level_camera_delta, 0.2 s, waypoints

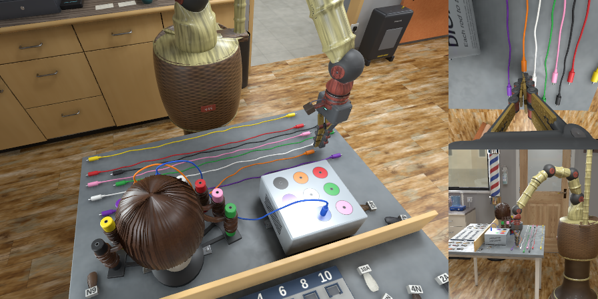R 304 628 602, 3 100 1, -34 0 94, 0. Base. Camera 674, -2 74 68, 100 2 0

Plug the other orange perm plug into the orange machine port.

R481480496500500500522 B500500500
